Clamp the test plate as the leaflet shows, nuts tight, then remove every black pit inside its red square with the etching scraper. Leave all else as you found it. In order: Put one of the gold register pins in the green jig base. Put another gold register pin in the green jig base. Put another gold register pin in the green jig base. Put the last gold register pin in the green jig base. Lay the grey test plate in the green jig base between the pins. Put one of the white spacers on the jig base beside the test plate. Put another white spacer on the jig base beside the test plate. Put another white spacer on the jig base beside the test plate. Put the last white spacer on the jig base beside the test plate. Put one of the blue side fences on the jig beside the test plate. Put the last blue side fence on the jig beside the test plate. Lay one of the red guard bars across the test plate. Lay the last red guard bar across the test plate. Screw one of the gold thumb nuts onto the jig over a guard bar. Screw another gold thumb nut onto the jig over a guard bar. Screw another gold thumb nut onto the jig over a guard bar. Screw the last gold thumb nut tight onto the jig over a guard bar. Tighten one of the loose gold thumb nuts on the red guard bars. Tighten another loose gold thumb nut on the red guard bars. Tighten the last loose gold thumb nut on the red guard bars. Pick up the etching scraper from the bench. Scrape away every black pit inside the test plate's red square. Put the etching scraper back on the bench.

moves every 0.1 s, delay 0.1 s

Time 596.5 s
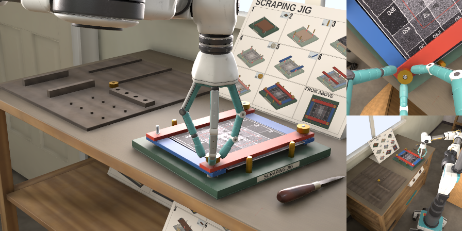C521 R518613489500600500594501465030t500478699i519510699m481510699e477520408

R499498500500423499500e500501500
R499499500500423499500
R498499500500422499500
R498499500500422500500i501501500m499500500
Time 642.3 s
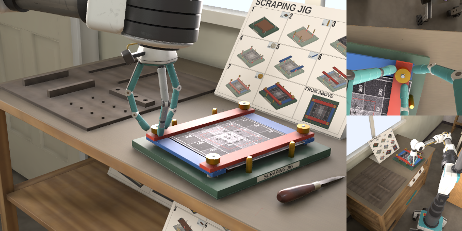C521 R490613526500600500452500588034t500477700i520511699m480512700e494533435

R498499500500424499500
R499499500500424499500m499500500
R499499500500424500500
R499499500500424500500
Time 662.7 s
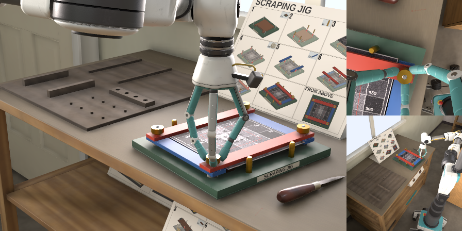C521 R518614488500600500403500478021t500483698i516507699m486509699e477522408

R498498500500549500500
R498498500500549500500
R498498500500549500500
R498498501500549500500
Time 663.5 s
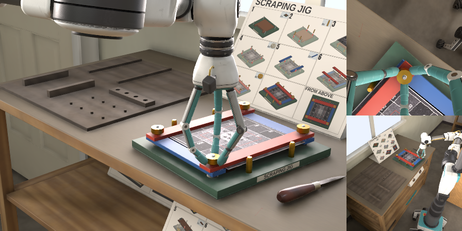C521 R518614488500600500435500576021t500483698i515508699m486508699e477523408

R498497501500550499500
R498497501501549499500
R499497501501549500500e500503500
R499497501501549500500
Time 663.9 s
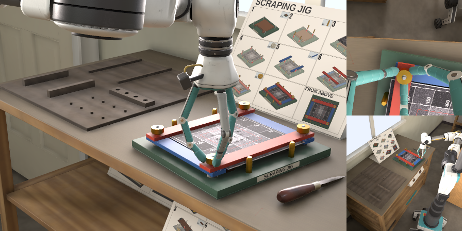C521 R518614488500600500485500599021t500483698i514508699m485508699e477523407

R499497501500549500500
R499497501500549500500
R499497501500549500500
R499497501500549500500e500502500
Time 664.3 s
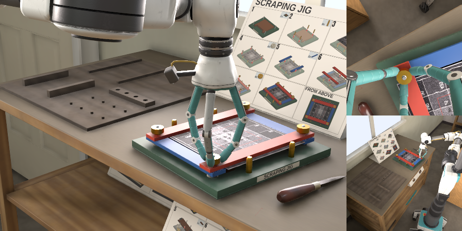C521 R518614488500600500539500592021t500483698i514508699m485508699e477523407

R499497501500550499500
R499497501500550499500
R499497500500549499500i478493492m522488491
R499497500501549500500
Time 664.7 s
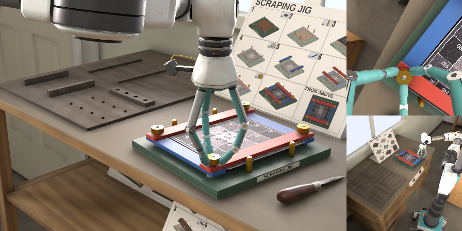C521 R518614488500600500581500558021t500483698i514508699m484508699e477524407

R499497500501549500500e500502500
R500497500501549500500
R499497500500549500500
R499497500500549500500
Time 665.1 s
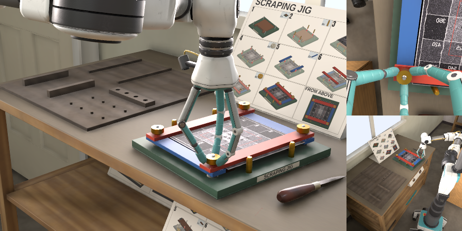C521 R518614488500600500600500508021t500483698i514508699m485509699e477524407

R499497500500550500500e500503500
R499497500500550500500
R499497500500550499500
R499497500500549499500t500513496i476496492m520484491
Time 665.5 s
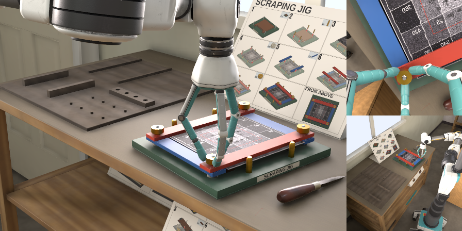C521 R518614488500600500589500454020t500484698i515506699m486511699e477524407

R499497500500549500500
R499498499500549500500i475499492m518481491
R498498499500547500500e500503500
R498498499500535500500i474501492m517479491
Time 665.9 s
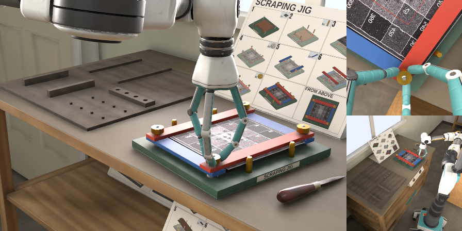C521 R518614488500600500553500415020t500484698i515504699m487513699e477524407

Ri474503492m516478491
R498498499500497500500i473505492m515475491
hold
Rm514474490
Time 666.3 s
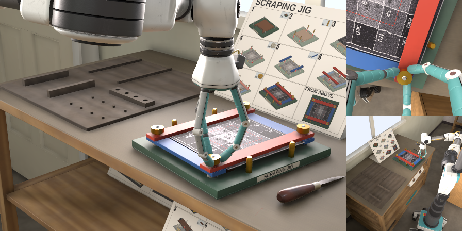C521 R518614489500600500544500410020t500484698i515504699m487513699e477525407

hold
hold
Rt500510497i481499494m515483493
Rt500504499i492501498m505492498
Rt500499500i500501500m499500500
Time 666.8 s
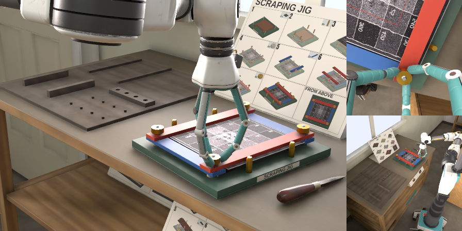C521 R518614488500600500547500412021t500484698i516504699m487513699e477525407

R498498500500497500500t500499500i501501500
R498498500500481500500t500498500i501502500m498500500
R498498499500462500500t500498500i501502500m498500500
R498498499500447500500t500496500i502503500m496502500
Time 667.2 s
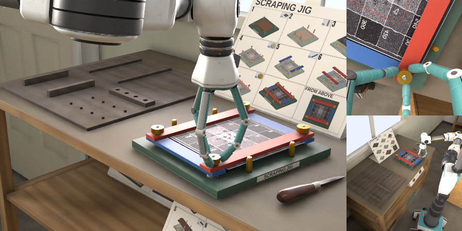C521 R518614488500600500560500420026t500481699i518506699m484514699e477524407

R497498499500443499500t500498500m497502500
R497498499500458499500t500497500i503504500m497500500
R498498500500476500500t500498501i502504500m498498500
R499498500500491500500t500498501
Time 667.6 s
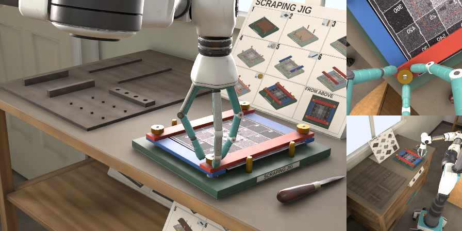C521 R518613488500600500592500460034t500477699i521510699m481514699e477523407

R499499500i500502500m499498500
Rt500499500m499499500
hold
Rt500506500i496498500m504497500
Rt500511500i491495500m509494500
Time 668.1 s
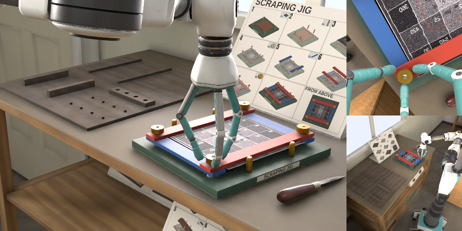C521 R518613488500600500592500462035t500476699i521512699m479512699e477523407

Rt500503499i495498499m505497499
Rt500509497i487493496m513493496
Rt500517493i478487490m522487490
Rt500520493i473484488m527485488
Ri473485488
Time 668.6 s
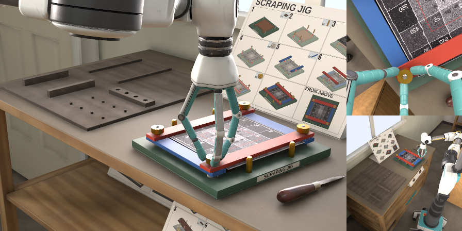C521 R518614488500600500592500462020t500485698i515509699m485508699e477523407

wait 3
R499498500500504500500
R499498500500511500500e500504500
R499498500500518500500
R499498500500522500500
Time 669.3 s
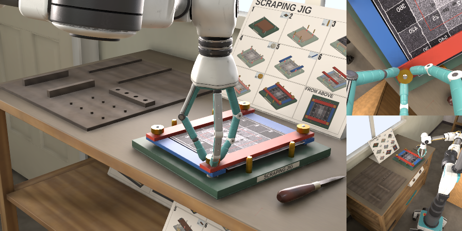C521 R518614488500600500589500454020t500485698i516508699m486509699e477524407

R499498501500523500500
R500498501500523500500i471488488m523485489
R500498501500524500500
R500498501500524499500i469491488m520482489
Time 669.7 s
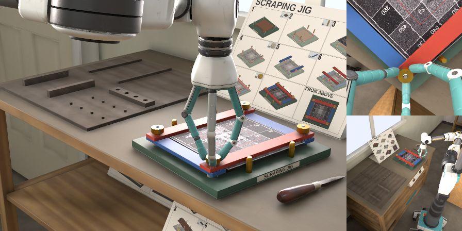C521 R517614488499600500574500433021t500484698i519505699m489511698e477524407

R500498501500520499500i468493488m519480490
R499498500500513500500t500515495i473497491m516480492
Rt500513496i477501493m514480493
Rt500515495i474500492m516477491
